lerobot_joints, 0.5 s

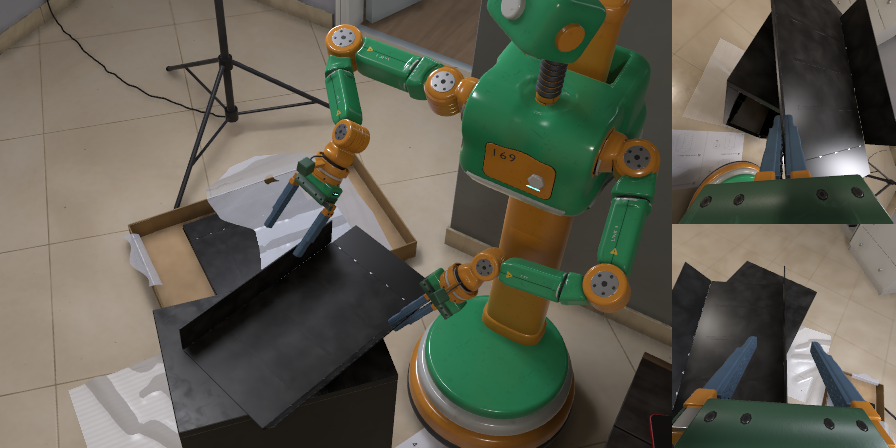R joints 64 97 -79 137 39 -62 -106, 377 -344 789, 64 -24 -73, -32 -95 3, 80. L joints 61 17 -97 102 29 -48 -83, 367 -101 680, 38 -56 -73, -22 -83 52, 3. Torso joints 638. Camera 1278 341 2093, -56 -36 -75, -53 85 0
{"right_j1.pos": 64.2, "right_j2.pos": 97.0, "right_j3.pos": -78.7, "right_j4.pos": 137.0, "right_j5.pos": 38.5, "right_j6.pos": -62.0, "right_j7.pos": -105.6, "right_grip.pos": 99, "left_j1.pos": 60.6, "left_j2.pos": 17.4, "left_j3.pos": -96.8, "left_j4.pos": 102.2, "left_j5.pos": 28.9, "left_j6.pos": -47.9, "left_j7.pos": -83.3, "left_grip.pos": 4, "t1.pos": 637.6}

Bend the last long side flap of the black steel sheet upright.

{"right_j1.pos": 64.3, "right_j2.pos": 96.7, "right_j3.pos": -78.5, "right_j4.pos": 136.8, "right_j5.pos": 38.8, "right_j6.pos": -62.1, "right_j7.pos": -105.8, "right_grip.pos": 99, "left_j1.pos": 68.0, "left_j2.pos": -2.4, "left_j3.pos": -100.8, "left_j4.pos": 92.7, "left_j5.pos": 35.7, "left_j6.pos": -72.0, "left_j7.pos": -86.7, "left_grip.pos": 0, "t1.pos": 637.1}
